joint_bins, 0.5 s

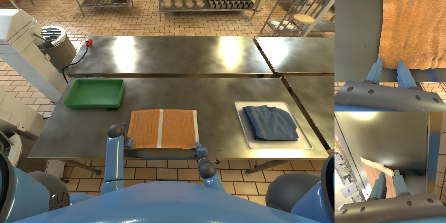R joints -12 -34 110 -20 -29 -65, 374 -190 27, 76 -1 -65, -65 -1 -76, 23. L joints 7 -10 106 0 -96 162, 373 254 16, 0 0 -100, -18 -98 0, 39. Torso joints 841. Base. Head 0 57. Camera 100 0 854, 54 0 -84, 0 -100 0

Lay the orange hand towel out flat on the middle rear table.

106 106 140 90 128 177 63 132 129 130 128 125 124 116 128 128 128 128 128 128
